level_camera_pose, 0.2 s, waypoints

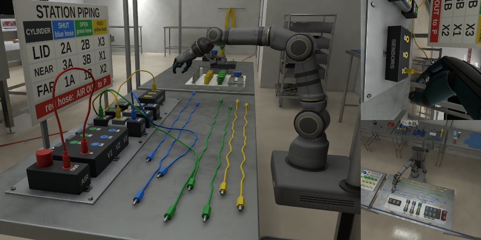R -4 221 1320, -24 76 60, -95 -5 -31, 11, tips 12 23 104, 13 57 106, 5 36 60. Base. Camera 357, 0 31 95, 100 0 0
R499555580476576560405495469011t500500500i500500500m500500500 B500500500

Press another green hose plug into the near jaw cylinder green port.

R515559583492575566401500488011m499500501
